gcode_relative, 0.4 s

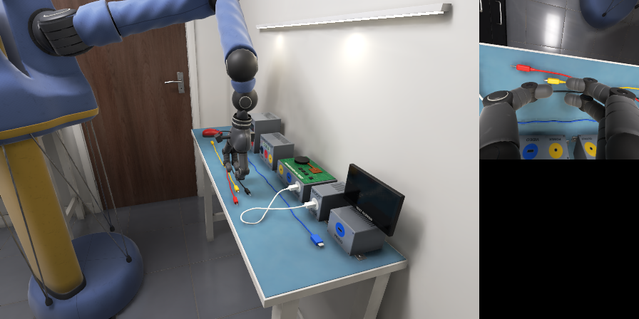R 206 -842 65, 0 14 -99, 60 79 11, 19, tips 0 -22 158, 15 20 160, -15 20 160. Base. Camera -471 -1287 491, 77 48 -42, 53 -85 0

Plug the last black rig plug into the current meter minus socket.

G91 G1 X-35.8 Y-19.7 Z-10.0 A-3.7 B4.3 C1.3 S19.3
